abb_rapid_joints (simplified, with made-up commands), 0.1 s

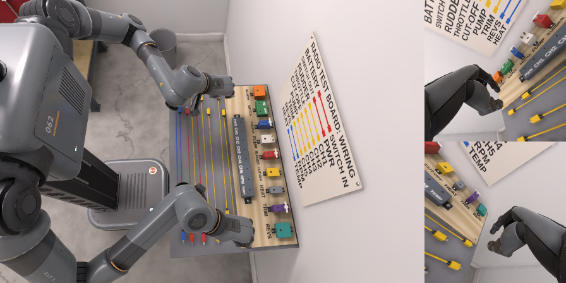R joints 3 37 -22 123 -6 -82 33, 533 -300 115, 11 -35 -93, 99 -7 15, 7, tips 17 30 123, 25 63 125, 6 44 75, -13 40 67. L joints 24 44 -49 123 -1 -97 56, 524 187 116, 8 37 -92, -99 -7 -11, 7, tips 17 -30 123, 25 -63 125, 6 -44 75, -13 -40 67. Torso joints 716. Base. Camera 418 -299 850, 7 38 -92, 100 -7 5
T_ROB_R: MoveAbsJ [3.0,36.7,-21.9,122.6,-6.3,-81.7,33.0], v10, fine, tool0;
T_ROB_R: g_MoveTo 7.2;
T_ROB_R: Set_thumb [16.6,29.7,123.4];
T_ROB_R: Set_index [24.9,62.8,125.1];
T_ROB_R: Set_middle [5.6,44.0,75.0];
T_ROB_R: Set_ring [-13.1,39.9,66.9];
T_ROB_L: MoveAbsJ [23.9,43.9,-49.3,122.7,-1.5,-97.1,55.9], v10, fine, tool0;
T_ROB_L: g_MoveTo 7.3;
T_ROB_L: Set_thumb [17.2,-29.8,123.3];
T_ROB_L: Set_index [25.0,-63.4,124.6];
T_ROB_L: Set_middle [5.6,-43.7,75.2];
T_ROB_L: Set_ring [-13.1,-40.2,66.9];
Set_torso [715.7];
Set_base [0.0,0.0,0.0];

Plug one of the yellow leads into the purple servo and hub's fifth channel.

T_ROB_R: MoveAbsJ [1.9,34.8,-28.3,116.2,-22.5,-77.7,41.4], v300, fine, tool0;
T_ROB_R: Set_thumb [16.3,30.1,123.8];
T_ROB_R: Set_index [24.8,63.2,125.3];
T_ROB_R: Set_ring [-13.1,39.9,67.0];
T_ROB_L: MoveAbsJ [26.9,38.2,-58.4,113.9,-13.7,-100.4,61.8], v400, fine, tool0;
T_ROB_L: g_MoveTo 7.1;
T_ROB_L: Set_thumb [17.3,-29.7,123.2];
T_ROB_L: Set_index [24.7,-63.5,124.5];
T_ROB_L: Set_middle [5.6,-44.2,75.1];
T_ROB_L: Set_ring [-13.1,-39.5,66.9];
Set_base [-0.2,0.0,0.0];
